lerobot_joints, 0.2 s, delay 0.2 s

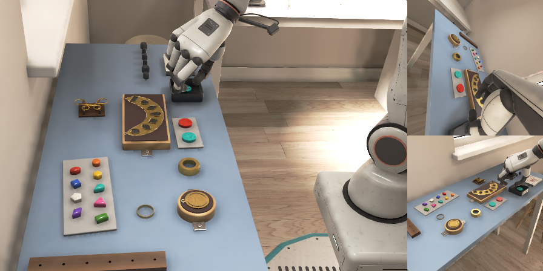R joints 42 2 111 27 75 -140, 527 -210 70, 27 -13 -96, 62 78 7, 19, tips 24 38 155, 24 95 157, 9 61 105, -14 57 94, -31 56 84. Torso joints 292. Base. Camera 596 865 684, -9 -81 -57, -100 6 8
{"j1.pos": 41.7, "j2.pos": 1.6, "j3.pos": 110.5, "j4.pos": 27.3, "j5.pos": 74.6, "j6.pos": -140.3, "grip.pos": 14, "thumb_x.pos": 24.2, "thumb_y.pos": 38.1, "thumb_z.pos": 155.2, "index_x.pos": 24.0, "index_y.pos": 94.8, "index_z.pos": 156.8, "middle_x.pos": 8.6, "middle_y.pos": 61.4, "middle_z.pos": 104.8, "ring_x.pos": -14.4, "ring_y.pos": 57.1, "ring_z.pos": 93.6, "little_x.pos": -30.9, "little_y.pos": 56.1, "little_z.pos": 83.5, "t1.pos": 292.1, "forward.pos": 0.0, "left.pos": 0.0, "turn_left.pos": 0.0}

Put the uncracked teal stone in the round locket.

{"j1.pos": 33.2, "j2.pos": 0.0, "j3.pos": 112.3, "j4.pos": 25.4, "j5.pos": 76.2, "j6.pos": -131.5, "grip.pos": 14, "thumb_x.pos": 24.1, "thumb_y.pos": 37.7, "thumb_z.pos": 155.2, "index_x.pos": 23.7, "index_y.pos": 94.4, "index_z.pos": 156.7, "middle_x.pos": 8.4, "middle_y.pos": 61.4, "middle_z.pos": 105.0, "ring_x.pos": -14.4, "ring_y.pos": 57.1, "ring_z.pos": 94.1, "little_x.pos": -29.9, "little_y.pos": 55.2, "little_z.pos": 84.0, "t1.pos": 292.1, "forward.pos": 0.1, "left.pos": -0.1, "turn_left.pos": 0.0}
